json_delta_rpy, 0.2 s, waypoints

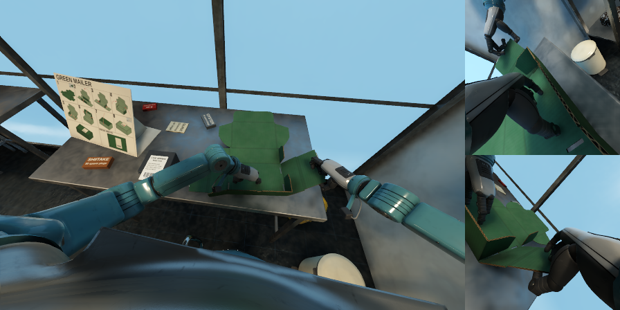R 444 -229 95, 30 18 -93, 81 47 36, 27, tips 16 18 106, 16 77 108, 6 44 75. L 412 13 17, 18 3 -98, -18 98 -1, 51, tips 14 -2 124, 17 -92 125, 6 -44 74. Base. Head 11 53. Camera 110 14 596, 59 11 -80, 19 -98 0

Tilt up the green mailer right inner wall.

{"right": {"position": {"x": -13.9, "y": -12.8, "z": -6.8}, "rotation": {"roll": -0.7, "pitch": 0.7, "yaw": -4.9}, "grip": 0.29, "thumb": {"thumb_x": 1.6, "thumb_y": -0.8, "thumb_z": -0.7}, "index": {"index_x": -0.1, "index_y": 0.0, "index_z": 0.0}, "middle": {"middle_x": 0.5, "middle_y": -0.8, "middle_z": -0.3}}, "left": {"position": {"x": -1.3, "y": 2.2, "z": -10.9}, "rotation": {"roll": 0.2, "pitch": 0.4, "yaw": 0.2}, "grip": 0.37, "thumb": {"thumb_x": 6.0, "thumb_y": -7.5, "thumb_z": 0.9}, "index": {"index_x": 0.2, "index_y": 0.9, "index_z": 0.3}, "middle": {"middle_x": 0.0, "middle_y": 0.0, "middle_z": 0.1}}, "base": {"forward": -0.1, "left": 0.0, "turn_left": 0.0}}
